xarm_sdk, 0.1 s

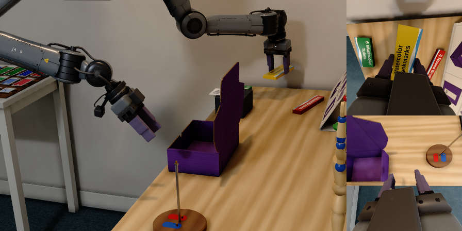R 245 -263 175, 63 9 -77, 15 -99 0, 56. L 428 593 115, 4 17 -98, 97 -25 0, 55. Base. Camera 809 -1534 730, -34 87 -35, 94 35 -5
right.set_servo_cartesian([244.9, -262.7, 175.3, -179.9, -39.8, 8.3])
right.set_gripper_position(504)
left.set_servo_cartesian([428.0, 593.4, 114.7, -179.9, -10.0, 75.7])
left.set_gripper_position(493)
base.move(0.0, 0.0, 0.0)

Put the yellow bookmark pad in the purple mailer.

right.set_servo_cartesian([244.9, -262.6, 175.3, -179.9, -39.8, 8.3])
left.set_servo_cartesian([422.2, 582.1, 116.4, -179.9, -10.0, 76.2])
left.set_gripper_position(468)
